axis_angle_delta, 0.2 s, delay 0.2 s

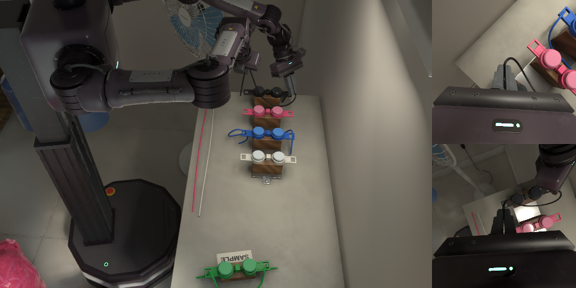R 538 111 196, 23 44 -87, 89 -46 0, 3. L 716 100 91, 24 -45 -86, -88 -47 0, 3. Base. Camera 304 -945 1057, 8 65 -76, 99 -13 -1

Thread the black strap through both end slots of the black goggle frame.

right gripper: 0.0
left position: 0.0 0.0 0.0; gripper: 1.4
base: 0.0 0.0 0.0
